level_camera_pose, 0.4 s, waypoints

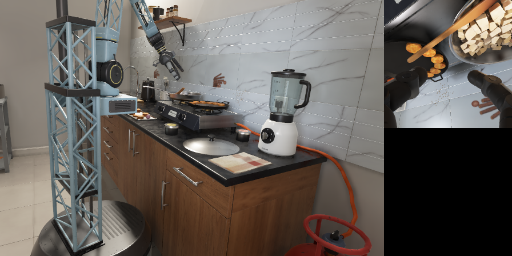R -97 32 1640, 57 82 5, 7 -11 99, 57, tips 0 -42 176, 30 122 159, 0 39 178, -30 124 157. Base. Camera 1157, 2 23 97, 100 -7 0
R476508660557582505507489599057t500500500i500500500m500500500r500500500 B500500500

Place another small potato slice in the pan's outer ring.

R438510662553584508495493600057i500503497r500499500
